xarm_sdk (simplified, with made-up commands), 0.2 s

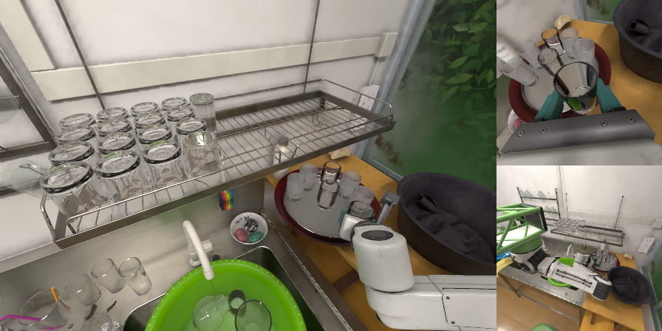R 791 -193 560, 65 -50 -57, -62 -79 -2, 60. Base. Head -15 38. Camera 525 172 1015, 76 -21 -62, -26 -97 0
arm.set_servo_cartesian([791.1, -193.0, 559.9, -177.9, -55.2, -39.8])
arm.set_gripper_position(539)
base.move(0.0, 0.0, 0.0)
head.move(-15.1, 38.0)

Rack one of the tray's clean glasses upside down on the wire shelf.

arm.set_servo_cartesian([782.8, -179.5, 577.4, -176.9, -46.4, -44.6])
arm.set_gripper_position(452)
base.move(0.1, 0.1, 0.0)
